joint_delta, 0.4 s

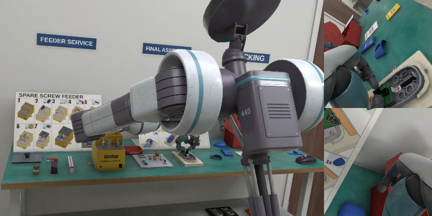R joints 120 54 -105 83 53 -70 67, 868 -479 122, -10 -18 -98, 86 -50 0, 40, tips 21 16 153, 21 100 155, 9 54 93. L joints 90 24 -78 100 59 -50 -18, 696 -167 46, 33 -5 -94, -5 100 -7, 5, tips 24 -40 133, 26 -75 136, 9 -55 79. Torso joints 436. Base. Camera -741 604 563, 90 -39 -19, -38 -92 9

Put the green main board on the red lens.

R500500500500500500500501t500501500i500499500m500500499 L498500499498498502499495t501497499i500504498m500500500 B500500500
